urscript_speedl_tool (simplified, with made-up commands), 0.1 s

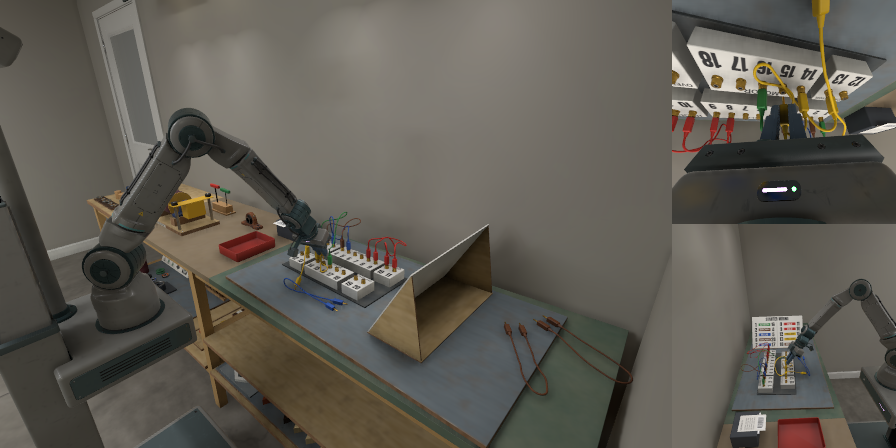R -68 522 1091, 27 80 53, -89 0 46, 12. Base. Camera 629, -1 36 93, 100 4 0

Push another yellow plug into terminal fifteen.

speedl(in_tool([0.007, 0.000, 0.021, 0.00, 0.00, 0.00]), a=5)
rq_move(255)
set_base([0.000, 0.000, 0.00])
